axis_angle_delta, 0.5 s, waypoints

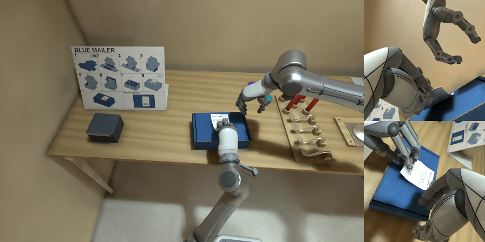R 643 73 151, 2 -26 -97, 13 96 -25, 38, tips 14 23 134, 25 78 136, 6 78 135, -12 79 132. L 576 177 119, 81 10 -58, -57 -7 -82, 0, tips 17 -43 133, 24 -54 135, 7 -56 134, -11 -52 130. Base. Camera 139 299 743, 58 7 -81, 10 -99 -1

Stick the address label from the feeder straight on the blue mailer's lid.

right position: 0.0 0.0 0.0; gripper: 3.8; thumb: 0.0 0.0 0.0; index: 0.0 0.0 0.0; middle: 0.0 0.0 0.0; ring: 0.0 0.0 0.0
left position: -0.2 0.0 -0.2; rotation: -0.23 -0.89 -0.40 0.2; thumb: -0.4 -1.5 -0.5; index: -0.2 1.1 -0.5; middle: 0.0 0.5 -0.3; ring: 0.0 -0.1 0.1
base: 0.0 0.0 0.0
